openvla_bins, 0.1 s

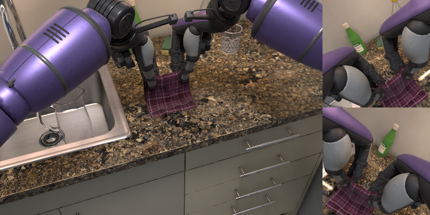R 67 -114 1045, -13 82 56, -40 -56 72, 0, tips 26 68 218, 41 92 220, 11 94 219, -18 75 98, -39 74 89. L -33 -92 1026, 26 73 63, 14 62 -77, 0, tips 26 -68 218, 42 -92 220, 11 -94 219, -17 -75 98, -39 -73 89. Camera 713, -4 -74 -67

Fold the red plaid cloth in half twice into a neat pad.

126 129 137 124 128 127 0 128 128 128 128 128 128 128 128 128 128 128 128 128 128 128 127 129 137 124 129 128 0 128 128 128 128 128 128 128 128 128 128 128 128 128 128 128
